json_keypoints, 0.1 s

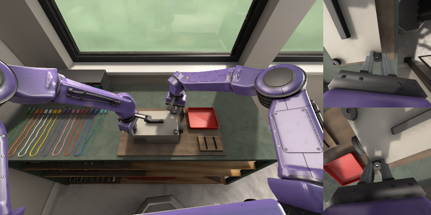R 565 -123 128, 0 0 -100, 32 95 0, 24. L 465 101 128, 0 0 -100, -90 43 0, 24. Base. Head -6 52. Camera 126 -8 728, 62 -6 -78, -10 -100 0
{"right": {"points": [565.6, -123.0, 247.6, 558.3, -143.7, 127.5, 572.5, -101.8, 127.6]}, "left": {"points": [464.8, 100.8, 247.8, 445.4, 110.4, 127.8, 484.9, 91.7, 127.8]}, "base": [0.0, 0.0, 0.000], "head": [-0.100, 0.900]}

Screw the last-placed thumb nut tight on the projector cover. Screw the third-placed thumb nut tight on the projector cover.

{"right": {"points": [565.7, -123.2, 247.5, 552.8, -135.8, 127.5, 578.3, -110.0, 127.5]}, "left": {"points": [464.2, 100.5, 247.7, 454.7, 115.9, 127.7, 473.7, 85.5, 127.7]}}
